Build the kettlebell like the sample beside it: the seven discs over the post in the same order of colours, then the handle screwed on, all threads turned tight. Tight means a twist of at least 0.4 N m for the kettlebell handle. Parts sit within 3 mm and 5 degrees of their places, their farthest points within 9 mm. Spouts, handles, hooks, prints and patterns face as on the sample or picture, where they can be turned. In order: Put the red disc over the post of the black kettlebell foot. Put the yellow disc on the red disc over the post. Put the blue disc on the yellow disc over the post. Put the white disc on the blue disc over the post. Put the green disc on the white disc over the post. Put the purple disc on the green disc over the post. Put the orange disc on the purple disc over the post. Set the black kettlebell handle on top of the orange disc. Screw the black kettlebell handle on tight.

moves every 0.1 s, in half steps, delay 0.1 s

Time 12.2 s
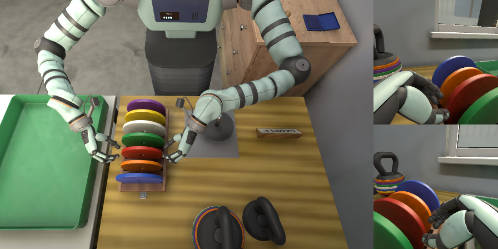C565 R449655295571570492495493400017t513524604i520555605m505554605e382639385 L489656295426567491493505600018t513476604i520446605m505445605e588623352

L502496502
R504498502 L500498502
R514508504 L488508502498500502500
R524520503 L476520503
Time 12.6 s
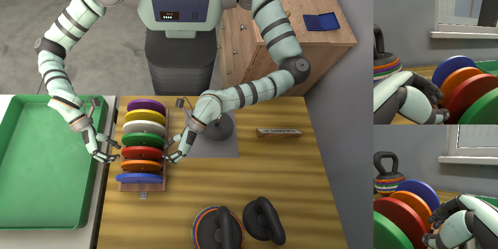C565 R450656295571570492495494400017t513524604i520555605m505554605e383640385 L488657295426566491493506600018t513476604i520446605m505445605e587624352

R526524503500502500500 L474522503
R524520503 L478518503
R514508502 L488508502
R506500502
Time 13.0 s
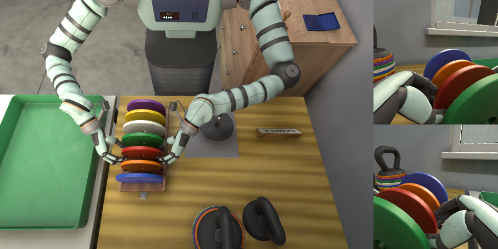C565 R454661295571570491494494400017t513524604i520555605m505554605e386643384 L483661295426566491493506600018t513476604i520446605m505445605e582628351

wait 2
Rt500503500i500498500m500498500 Lt500497500i500502500m500502500
Rt500505500i500495500m500496500 Lt500495500i500505500m500504500
Rt500505500m500496500 Lt500495500m500504500
Rt500505500i500495500m500495500 Lt500495500i500505500m500504500
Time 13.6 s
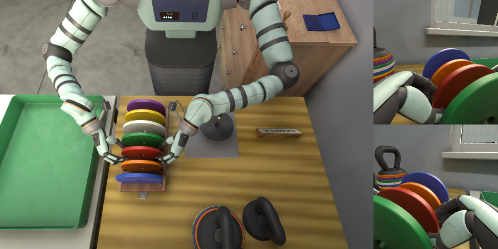C565 R455661295571570491494494400012t513527605i520552605m505552605e386643384 L483661295426566491493506600012t513473604i520449605m505448605e582628351

Rt500504500i500495500m500495500 Lt500496500i500500499m500504500
Rt500501500i500495500m500495500 Lt500499500i500499500m500504500
Rt501515494i499493497m499494497 Lt500498500i500502500m500500499
Rt504530484i497487493m499488492 Lt502483493i499510497m499507496
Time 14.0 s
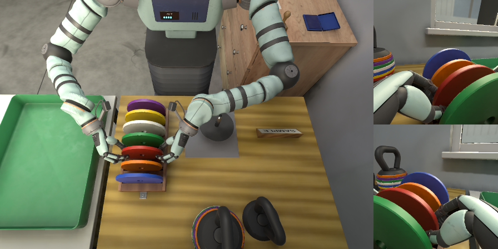C565 R454661295571570491494494400007t513529605i520548606m506548606e386643384 L483661295426566490493506600008t513471605i520449605m505451606e582628351

Rt506540474i496481489m498482488 Lt504469484i497517493m499514492
Rt506537476 Lt506461474i496521489m499519488
Ri496480490m498481489 Lt506463475m499519489
Li496521489
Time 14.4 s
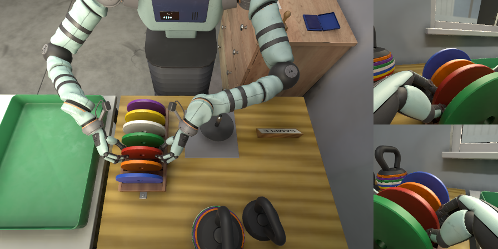C565 R455661295571570491494494400003t513532604i519548605m506548605e386644384 L483661295426566491493506600003t513467604i519451605m505451604e582628351

Lt506464476i497522489
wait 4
R500494502
hold
hold
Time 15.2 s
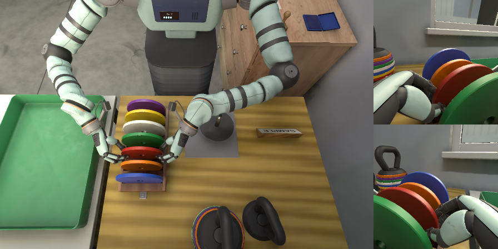C565 R455661295571570491494494400003t513532604i521548605m505548605e386643384 L483661295426566491493506600003t513467604i519451605m505451604e582628351

R502482504 L502484502
R502466504 L504468502e504474490
R504442502500500500500 L506444502502500500500
R510424502504500500500 L512424502504500500500
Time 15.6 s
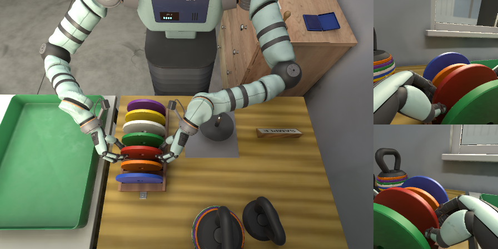C565 R455657295570571492494494400003t513532604i521548605m505548605e385642384 L483658295426566491493506600003t513467604i519451605m505451605e583626351

R522416497510500500500 L526418499508500500500
R536422493516502499500 L540424493516498499500
R554432486524502501500 L558434484526496499500
R567440482530502501500i494479489m499481488 L569442482530496499500e534416507
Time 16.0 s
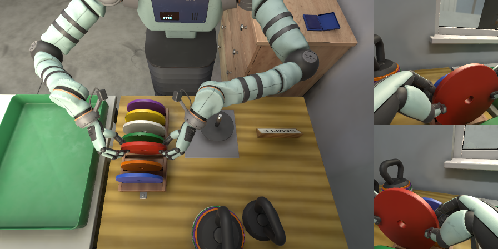C565 R463640293570571500493507400003t513532604i521548605m505548605e387630371 L491641293426567498491493599003t512467604i519451605m505451605e589608349

R572446488532504501500 L576446488532496499500
R574452500532504501500 L578454499534496499500
R573466518532504501500 L575464518534496499500
R571478536532504501500 L573476536534496499500
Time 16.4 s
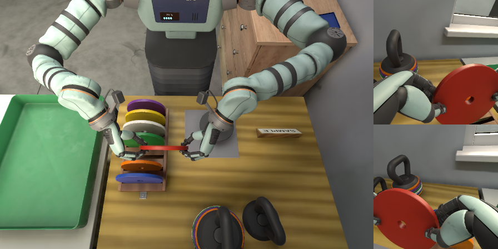C565 R479632293570570516490532406003t513532604i521548605m505548605e398619356 L507632293426566513488468594003t512467604i519451605m505451605e598595353

R570488548532504503500 L572490548534496499500t506465477m499520488
R570496556532504503500 L572498556534498497500
R568502558532504503500 L570502560534498497500
R566504558534502503500 L568504558534498497500
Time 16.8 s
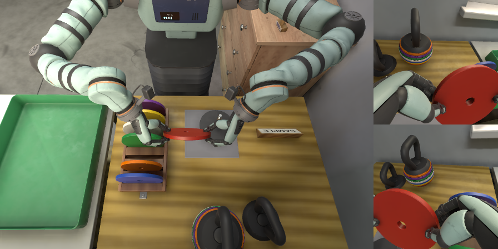C565 R494631304569565531486554417003t512533603i521548605m505549605e407613350 L522632304427562527485446583003t512467603i519451605m506451605e608591362

R564506556534502503500e551494476 L566508556536498497500
R560510552534502503500e551500478 L562512552536498497500
R554514548534502503500e549498482 L556516548536498495500
R549518542536502503500e548500486 L549518542538498495500
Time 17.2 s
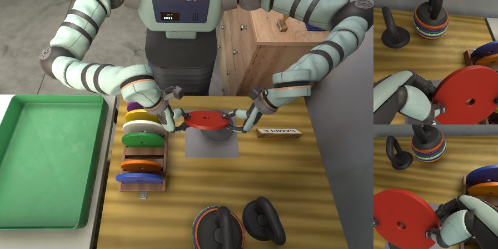C565 R508635316568557546483574434003t512533603i521548605m505549605e418611345 L536635316427554542482426565003t511467603i519451605m506450605e615590369

R543522537536502503500 L543522539538498495500m498521487
R535526533534502503500 L537528533536500495500
R529528527534502505500 L529530527536500495500
R523532521534502505500t507535478m499479487 L523534521536500495500
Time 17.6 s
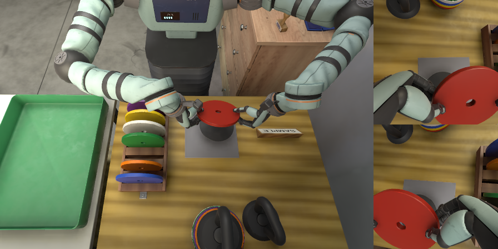C565 R517641323567544559480588457003t512533603i521548605m505549605e427613343 L545641323428543555479412542003t511466603i519451605m505450605e616591370

R515532516530502503500 L515532516532500495500t508466478m498522486
R508528512524500503500 L508528512526500497500
R504518508516500501500 L504520508518500497500
R500508506510500500500 L502510506510500498500
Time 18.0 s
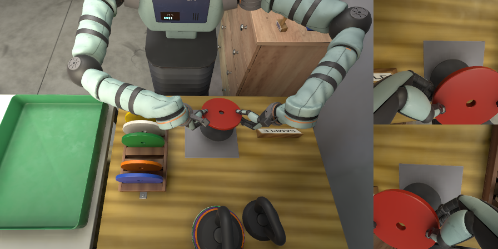C565 R520647325567533567478594475003t512533603i521548605m505550605e432616343 L548648326429533562478405524003t511466603i519451605m506450606e614594367

R498500504 L498500506504500498500
Rt508534478i495478488m499478486 L498496504
L498494502500500498500
hold
